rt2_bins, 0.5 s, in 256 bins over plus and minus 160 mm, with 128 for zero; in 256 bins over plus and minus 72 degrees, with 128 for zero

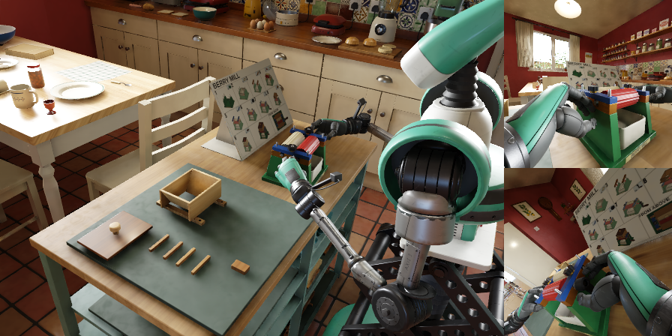R 463 -279 110, -2 99 -13, 100 3 6, 36, tips 15 21 125, 24 72 126, 6 72 125, -10 41 65, -22 39 59. L 441 -52 91, 28 -82 -49, -78 10 -61, 10, tips 15 -34 124, 24 -59 125, 7 -59 126, -10 -40 66, -22 -39 60. Base. Camera 28 938 738, 43 -74 -52, -85 -53 5

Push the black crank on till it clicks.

0 130 112 132 129 134 132 158 128 128 128 128 128 128 128 128 128 128 127 129 128 128 128 128 128 128 128 128 128 227 128 128 128 128 128 128 128 128 128 128 128 128 128 128 128 128 128 128
